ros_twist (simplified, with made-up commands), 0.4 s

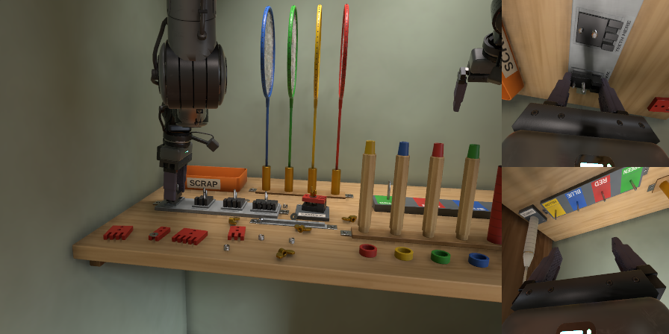R 460 -256 268, 57 -8 -82, 16 99 2, 94. L 437 442 39, 5 11 -99, -100 1 -5, 52. Base. Camera -450 80 318, 96 18 -22, 19 -98 1

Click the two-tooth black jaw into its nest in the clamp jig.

right_twist: {linear: {x: 0.000, y: 0.000, z: 0.000}, angular: {x: 0.00, y: 0.00, z: 0.00}}
right_gripper: {position: 0.094}
left_twist: {linear: {x: -0.002, y: -0.003, z: -0.012}, angular: {x: 0.02, y: -0.01, z: 0.01}}
left_gripper: {position: 0.042}
cmd_vel: {linear: {x: 0.000, y: 0.000}, angular: {z: 0.000}}
